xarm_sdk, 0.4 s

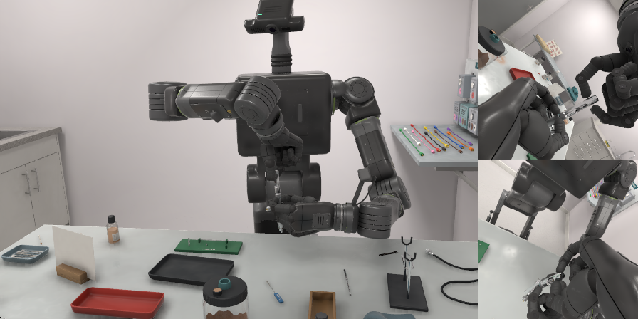R 439 -32 220, -3 8 -100, -92 38 5, 6, tips 18 31 106, 19 59 108, 6 45 63, -10 43 56, -22 41 51. L 436 -43 172, -67 -73 11, -74 67 2, 0, tips 18 -35 106, 19 -55 108, 7 -45 63, -10 -43 56, -22 -42 51. Base. Camera 1378 -68 502, -97 -5 -24, -4 100 -4
right.set_servo_cartesian([439.0, -32.3, 220.1, 177.0, 3.5, -112.8])
right.set_gripper_position(52)
right.move_thumb(18.1, 31.1, 106.3)
right.move_index(19.5, 59.1, 108.3)
right.move_middle(6.4, 45.0, 62.5)
right.move_ring(-10.0, 43.0, 56.0)
right.move_little(-21.7, 41.4, 51.3)
left.set_servo_cartesian([436.1, -43.2, 172.2, 8.1, -83.7, 39.5])
left.set_gripper_position(0)
left.move_thumb(18.2, -34.9, 105.9)
left.move_index(19.0, -54.6, 107.6)
left.move_middle(6.6, -45.3, 62.9)
left.move_ring(-10.0, -42.7, 55.9)
left.move_little(-22.0, -41.6, 50.5)
base.move(0.0, 0.0, 0.0)

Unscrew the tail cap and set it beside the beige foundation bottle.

right.set_servo_cartesian([441.0, -34.5, 220.7, 174.0, 2.3, -163.4])
right.set_gripper_position(70)
right.move_thumb(18.1, 30.1, 106.3)
right.move_index(18.5, 63.4, 108.2)
right.move_middle(6.4, 43.6, 71.5)
right.move_ring(-10.0, 40.9, 63.6)
right.move_little(-20.8, 38.2, 55.8)
left.set_servo_cartesian([435.8, -44.6, 172.3, 8.8, -83.8, 38.8])
left.move_thumb(20.5, -54.0, 96.0)
left.move_index(24.0, -33.7, 88.7)
left.move_middle(6.6, -45.4, 63.0)
left.move_ring(-10.5, -42.2, 56.5)
left.move_little(-21.5, -41.6, 50.9)
